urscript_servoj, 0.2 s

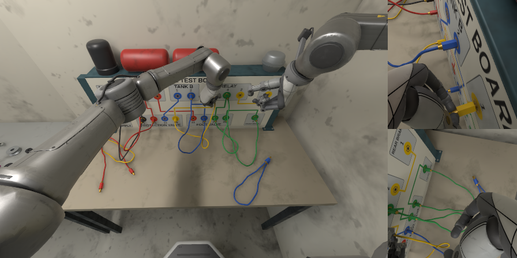R joints 104 84 -97 118 -81 58 -18, 552 -204 404, 44 71 -55, 0 -62 -79, 10, tips 17 32 122, 18 69 123, 7 47 80, -11 43 71. L joints 82 13 -59 53 -122 85 -19, 745 -116 254, 44 -55 -71, 6 -77 64, 0, tips 18 -43 121, 19 -60 123, 7 -48 68, -12 -47 60. Torso joints 825. Base. Head -1 47. Camera 132 -4 704, 68 -1 -73, -1 -100 0
servoj([1.8208, 1.4721, -1.6875, 2.0635, -1.4197, 1.0124, -0.3059]) # right
rq_move(231) # right
set_thumb([0.017, 0.032, 0.122]) # right
set_index([0.018, 0.069, 0.123]) # right
set_middle([0.007, 0.047, 0.080]) # right
set_ring([-0.011, 0.043, 0.071]) # right
servoj([1.4226, 0.2249, -1.0256, 0.9214, -2.1219, 1.4886, -0.3277]) # left
rq_move(255) # left
set_thumb([0.018, -0.043, 0.121]) # left
set_index([0.019, -0.060, 0.123]) # left
set_middle([0.007, -0.048, 0.068]) # left
set_ring([-0.012, -0.047, 0.060]) # left
set_torso([0.825])
set_base([0.000, 0.000, 0.0000])
set_head([-0.0111, 0.8212])

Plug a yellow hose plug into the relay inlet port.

servoj([1.8135, 1.4600, -1.6900, 2.0450, -1.4162, 1.0089, -0.3158]) # right
rq_move(230) # right
set_thumb([0.016, 0.032, 0.122]) # right
set_middle([0.007, 0.047, 0.079]) # right
servoj([1.4360, 0.2002, -1.0173, 0.8238, -2.1258, 1.4540, -0.3835]) # left
set_thumb([0.022, -0.074, 0.102]) # left
set_index([0.026, -0.029, 0.099]) # left
set_base([0.000, 0.000, -0.0002])
